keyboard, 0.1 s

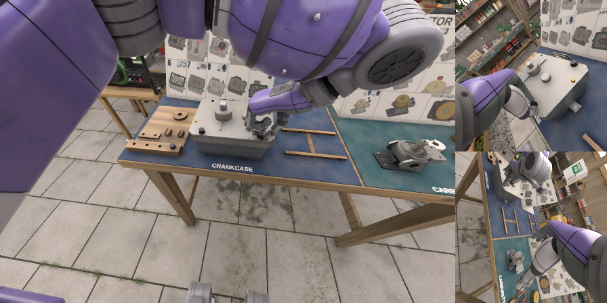R 413 112 110, 35 91 23, -54 0 84, 96, tips 15 -12 123, 21 106 124, 4 106 125, -13 107 122. L 79 249 261, -5 100 2, 91 5 -41, 4, tips 16 -33 124, 16 -61 125, 6 -44 74, -10 -40 66. Base. Camera 355, 0 77 63, 100 0 0

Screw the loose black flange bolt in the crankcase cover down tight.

L> e1 x4 index 0 -1 0
